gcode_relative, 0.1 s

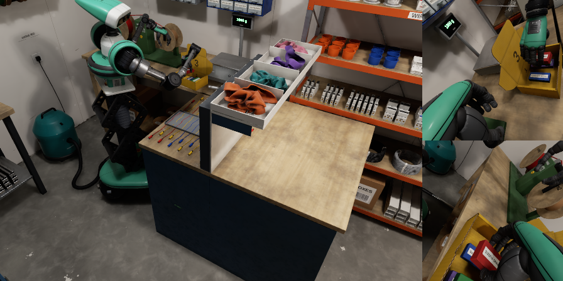R 508 -24 977, 17 3 -98, -27 96 -1, 37, tips 15 19 125, 21 72 126, 4 72 126, -12 68 121, -28 68 109. L 437 217 1100, 7 -2 -100, -91 41 -7, 35, tips 15 -22 124, 21 -71 126, 4 -72 125, -12 -72 121, -27 -74 109. Base. Camera -411 -1876 1982, 40 66 -63, 86 -51 1

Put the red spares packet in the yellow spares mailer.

T1 G91 G1 X0.3 Y7.2 Z-0.5 A0.2 B-0.1 C0.6 S22.8
T2 G91 G1 X0.0 Y0.0 Z0.0 A0.0 B0.0 C0.0 S34.8
